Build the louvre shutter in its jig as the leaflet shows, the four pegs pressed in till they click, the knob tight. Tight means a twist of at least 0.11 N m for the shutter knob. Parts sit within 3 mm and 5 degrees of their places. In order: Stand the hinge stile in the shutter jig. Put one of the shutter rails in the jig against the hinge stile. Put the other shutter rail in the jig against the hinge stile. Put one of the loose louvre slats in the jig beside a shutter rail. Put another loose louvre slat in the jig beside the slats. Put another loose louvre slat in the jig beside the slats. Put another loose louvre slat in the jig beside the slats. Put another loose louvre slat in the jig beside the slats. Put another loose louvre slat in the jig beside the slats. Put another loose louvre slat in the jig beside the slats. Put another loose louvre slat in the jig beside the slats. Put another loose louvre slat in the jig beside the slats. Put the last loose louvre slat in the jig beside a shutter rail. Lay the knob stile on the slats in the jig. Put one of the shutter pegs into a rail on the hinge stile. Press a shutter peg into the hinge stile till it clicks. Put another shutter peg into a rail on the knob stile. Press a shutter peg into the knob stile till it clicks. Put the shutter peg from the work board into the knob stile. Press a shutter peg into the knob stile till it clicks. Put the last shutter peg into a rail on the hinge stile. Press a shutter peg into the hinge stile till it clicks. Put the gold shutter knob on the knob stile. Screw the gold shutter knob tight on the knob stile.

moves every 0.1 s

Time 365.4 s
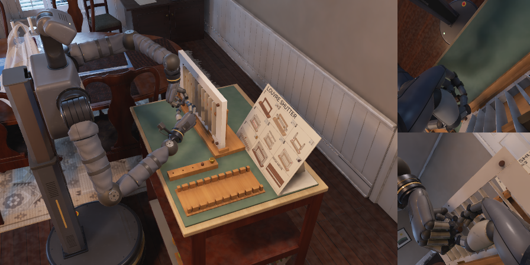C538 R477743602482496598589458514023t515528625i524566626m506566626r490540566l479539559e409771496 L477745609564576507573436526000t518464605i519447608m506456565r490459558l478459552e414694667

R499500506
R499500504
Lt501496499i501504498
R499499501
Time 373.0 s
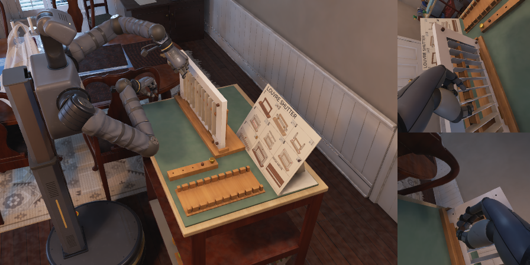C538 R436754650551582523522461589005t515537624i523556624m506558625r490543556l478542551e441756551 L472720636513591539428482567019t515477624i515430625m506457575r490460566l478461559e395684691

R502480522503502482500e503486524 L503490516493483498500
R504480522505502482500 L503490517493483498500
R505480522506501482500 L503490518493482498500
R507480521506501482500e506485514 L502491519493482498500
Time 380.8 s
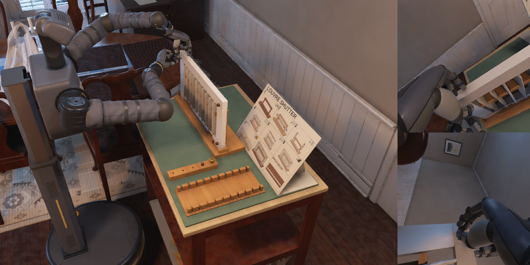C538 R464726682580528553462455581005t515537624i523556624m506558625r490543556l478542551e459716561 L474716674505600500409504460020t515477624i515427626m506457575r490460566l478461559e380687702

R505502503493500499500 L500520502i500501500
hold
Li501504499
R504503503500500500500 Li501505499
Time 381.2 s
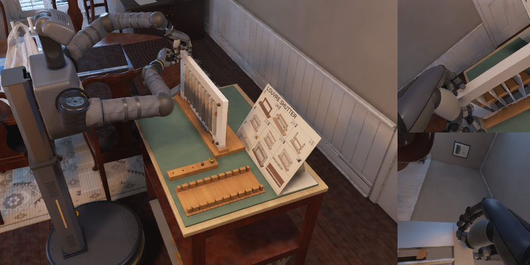C538 R464726683580530552461460583005t515537624i523556624m506558625r490543556l478542551e459713561 L474716674505600501409505460021t515477624i514425626m506457575r490460566l478461559e380687702

Li501506499
Li501507500
R504501502499500501500 Li501508500
R504501503498501502500 Li501508500
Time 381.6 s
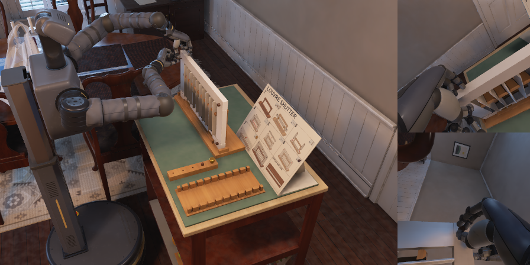C538 R464726683580530552461461583005t515537624i523556624m506558625r490543556l478542551e459712561 L474716674505600501409505460021t515477624i515426626m506457575r490460566l478461559e380687703

R505501503497501502500 Li501509499
R506501504497501501500
R508502504497501500500 Li501510499
R509503504
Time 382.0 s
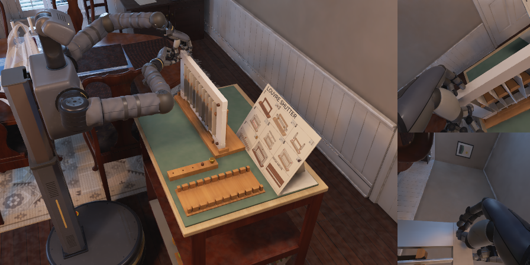C538 R464726683580533550462464585004t515537624i523555624m506558625r490543556l478542551e459709562 L475716674505600501409505460021t515477624i515426625m506457575r490460566l478461559e380687702

R508502504498500499500 Li501512499
hold
R504502503t501510497m500495498
Rt500504498i500498500 Li500502501
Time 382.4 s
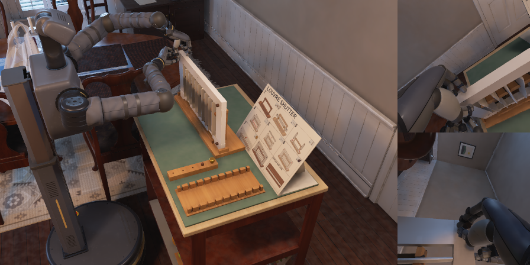C538 R466726684581532549462465586000t516544622i523553623m506554623r490543556l478542551e459708563 L475716674504600500409504460016t515477624i515436624m506457574r490460566l478461559e380687702

Rt500505498 Li500500501
R502502501t500502499 Li500499501
R500502500 Li500498501
R494502498500500501500 L500515501i500497502
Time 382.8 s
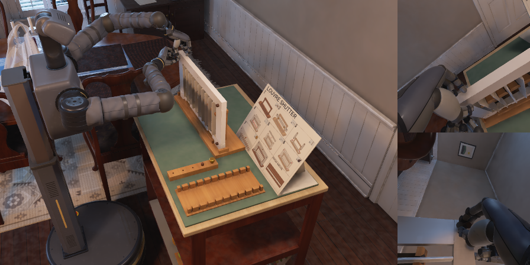C538 R465726683581532549462465586000t515544622i523553624m506553623r490543556l478542551e460709562 L474716674504600500409504460016t515477624i516436624m506457574r490460566l478461559e381687702

R488502496t500501500i500499500 L500509501i500495502
R484501494m501500500e501498498 L500501501i500494502
R482501493t501500500e500497501 L500493501i500494501
R485500495t500499500r500500501l501500501 L500489501i499494501
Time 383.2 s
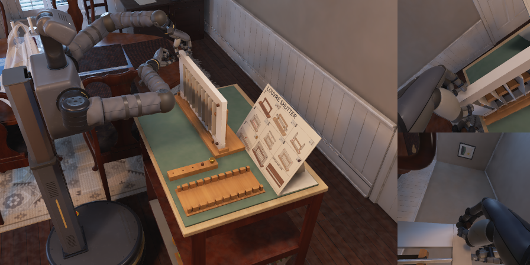C538 R459727680581533549462465586000t515544622i523553624m506554624r490543556l478542551e460708562 L474715675500600500409500459018t515477624i516431626m506457575r490460566l478461559e381685702

R492500497t500498501i500501501m500500501r500499502l501499502 Li499498500
Rt500497501m500501501r500499503l501499503 Li499500499
Rr500499503
Ri500501500m500501500r500499503l500499503
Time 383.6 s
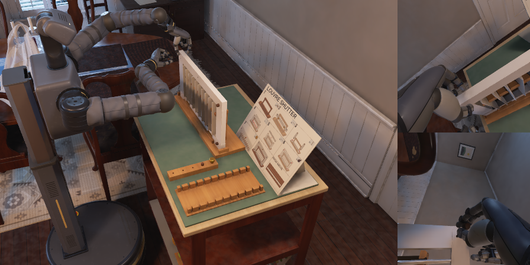C538 R457726680581533549462465586000t515541623i524554625m506555625r490542559l479541553e460708562 L474713675500600499409500460019t515477624i515430625m506457575r490460566l478461559e382684701

Rt500496501i500503500m500502501r501497504l501497504
Rr501497504
R497500499i500503500m500502501r500498503l501499503
Rr500500502
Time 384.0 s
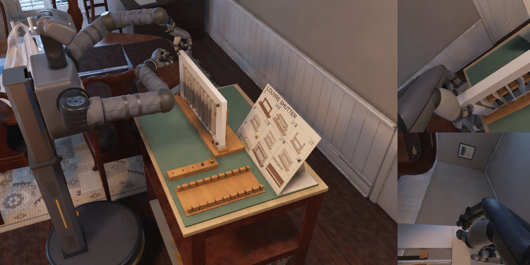C538 R457727680581533549462465586004t515537624i524557625m506557626r491539564l479538558e460708562 L474713675500600499409500460019t515477624i515429625m506457575r490460566l478461559e382684701

R498500499 L500501500
Rr500501501l500501501
Ri500499500r500501501
hold
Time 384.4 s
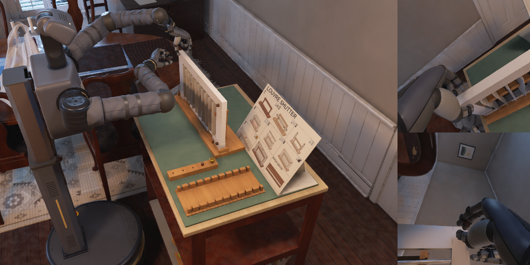C538 R456727679581533549462465586005t515537624i524558625m506557626r490540565l479539559e460708562 L474713675500600499409500460019t515477624i515429625m506457575r490460566l478461559e382684701

Rm500500499r500501501
Ri500499500
Ri500499500m500499499
hold
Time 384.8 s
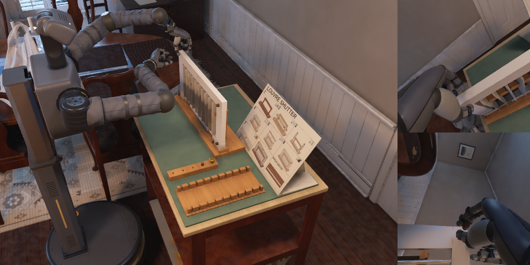C538 R456727679581533549462465586005t515537624i524557626m506557625r490540566l479539559e460708562 L474713675500600499409500460019t515477624i515429625m506457575r490460566l478461559e382685701

Ri499499500m500499500
hold
Rm500500501
Ri500499500
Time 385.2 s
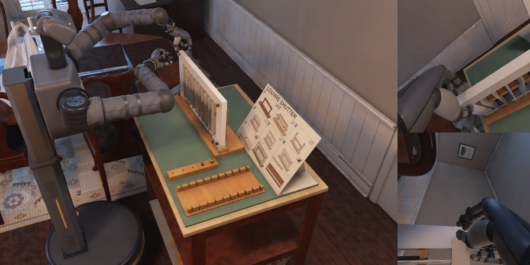C538 R456727679581533549462465586004t515537624i523556626m506556625r490540566l479539559e460708562 L474713675500600499409500460019t515477624i515429625m506457575r490460566l478461559e382685701

hold
hold
Ri500499499
hold
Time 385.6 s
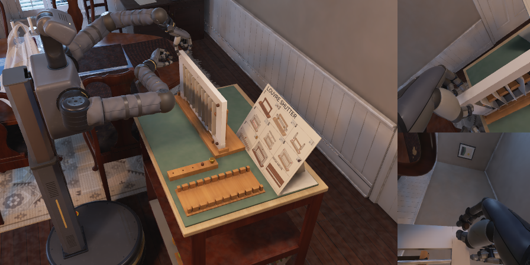C538 R456727679581533549462465586004t515537624i524556626m506556626r490540566l479539559e460708562 L474713675500600499409500460019t515477624i515429625m506457575r490460566l478461559e382685701

R499502498499500501500
R498507491497501505500
R498513483495502509500
R497519474494503513500m501501500
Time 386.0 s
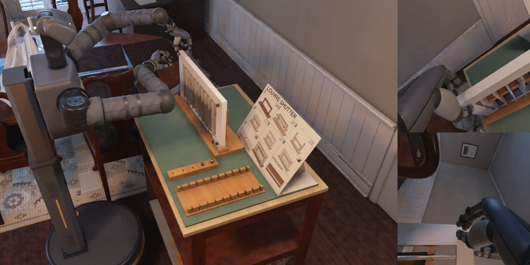C538 R456729677579539547465466587004t515537624i524556625m506556626r490540566l479539559e461708559 L474713675500600499409500460019t515477624i515429625m506457575r490460566l478461559e382685701

R497524468492503515500
R498526465492502516500i500501500e508497475
R500526464492501516500e508497471
R501526463491501516500
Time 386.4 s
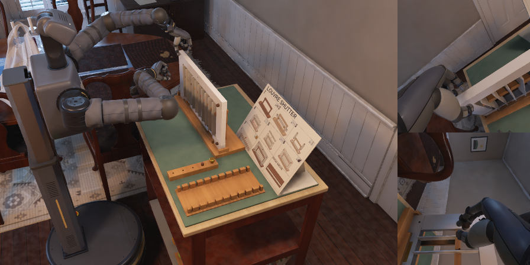C538 R455742661568562538476470592004t515537624i524557625m507557625r490541566l479539559e464708548 L474713675500600499409500460019t515477624i515429625m506457575r490460566l478461559e382685701

R502526463491500516500
R504525463492500516500m499500499
R505525463492500516500
R506525462492500517500i499499501m499500500e502491465
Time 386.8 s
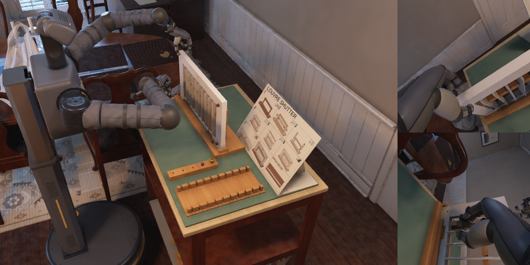C538 R456754644551581529482477596005t515537624i524557625m506557625r490541566l479539559e467709533 L474713675500600499409500460019t515477624i515429625m506457575r490460566l478461559e382685701

R507525462492500517500
R507525462492500516500
R507527462491500516500 L500500500
R508528463491501516500m501500500
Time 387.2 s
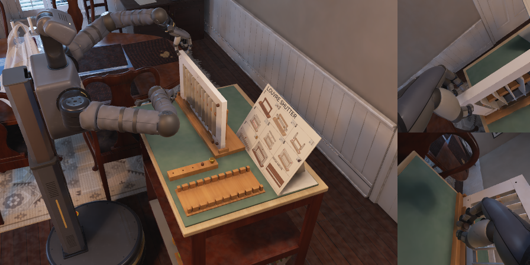C538 R458765627530594518487485598004t515537624i523557626m506557625r490541566l479539559e466705519 L474713675500600499409500460019t515477624i515429625m506457575r490460566l478461559e382685701

R509529464491502516500i500499499
R508530465491502516500
R506530469492502515500
R504527479493502512500
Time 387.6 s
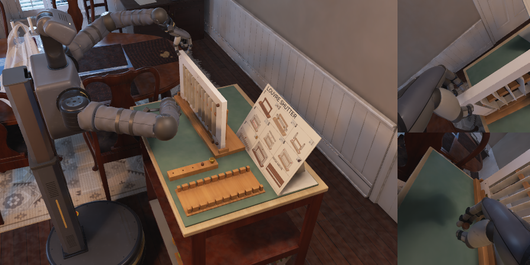C538 R461778612508600505491495600004t515537624i523556625m507557625r490541566l479539559e465703511 L474713675500600499409500460019t515477624i515429625m506457575r490460566l478461559e382685701

R503521488495502508500e500503501
R501510495497501504500i501500499e501499504
Le499499500
hold
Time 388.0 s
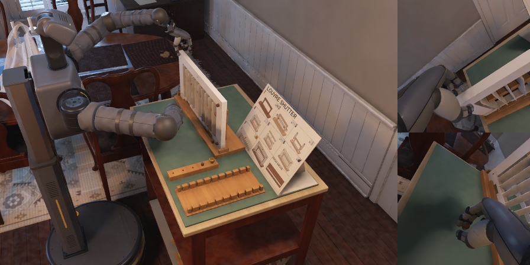C538 R461784608500600500493500600004t515537624i524556625m507557625r490541566l479539559e465703512 L474713675500600499409499460019t515477624i515429625m506457575r490460566l478461559e382685701

Ri500500501
hold
hold
Ri499500500
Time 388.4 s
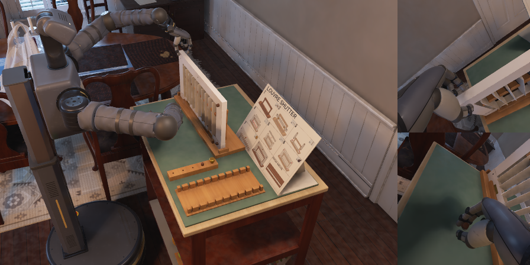C538 R461784608500600500493500600004t515537624i524556626m507557625r490541566l479539559e465702512 L474713675500600499409500460019t515477624i515429625m506457575r490460566l478461559e381684701

Rm499499501
R499503500
R499509500
R500514500500500501500i500499500
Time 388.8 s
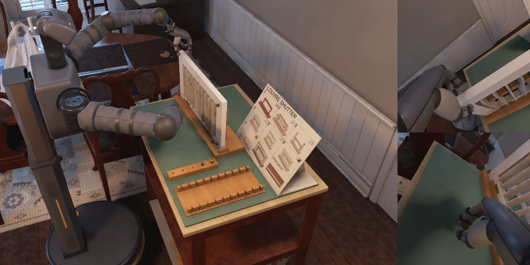C538 R461786609501600500493500600004t515537624i524557626m506556626r490541566l479539559e465703513 L474713675500600499409500460019t515477624i515429625m506457575r490460566l478461559e381684701

R500513500
R500509500m501501499
hold
hold
